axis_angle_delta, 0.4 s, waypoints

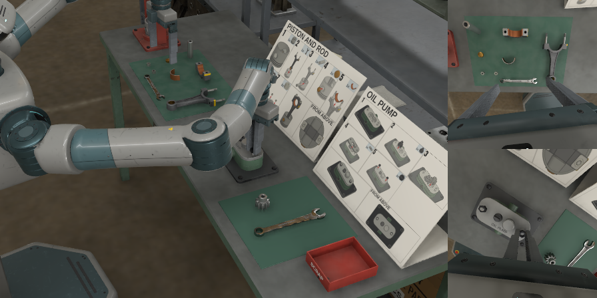R 666 -336 882, 1 0 -100, 26 -97 0, 16. L 660 196 953, 0 0 -100, 0 -100 0, 128. Base. Camera -193 -1442 1958, 45 65 -61, 84 -55 2

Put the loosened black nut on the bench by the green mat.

right position: -1.3 -0.4 1.9; rotation: 0.04 1.00 -0.01 0.2; gripper: 0.0
left position: 0.0 0.0 0.0; rotation: 0.71 0.71 -0.03 0.1
base: 0.0 0.0 0.0
